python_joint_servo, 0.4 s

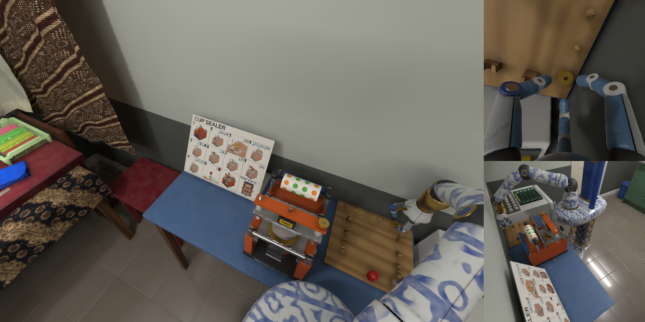R joints 39 67 16 63 -16 45 -3, 607 -308 820, 13 -2 -99, 94 -33 13, 46, tips 0 -31 146, 26 15 146, -27 16 147. Torso joints 579. Base. Camera 17 176 1604, 66 21 -72, 31 -95 0
arm.servo_j([0.676, 1.164, 0.276, 1.107, -0.282, 0.778, -0.055])
arm.gripper.move(0.046)
arm.move_thumb(0.000, -0.031, 0.146)
arm.move_index(0.026, 0.015, 0.146)
arm.move_middle(-0.027, 0.016, 0.147)
torso.move(0.579)
base.move(0.000, 0.000, 0.000)

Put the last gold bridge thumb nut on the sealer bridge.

arm.servo_j([0.664, 1.205, 0.270, 1.072, -0.283, 0.769, -0.053])
arm.gripper.move(0.037)
arm.move_thumb(0.000, -0.027, 0.146)
arm.move_index(0.022, 0.013, 0.146)
arm.move_middle(-0.022, 0.013, 0.146)
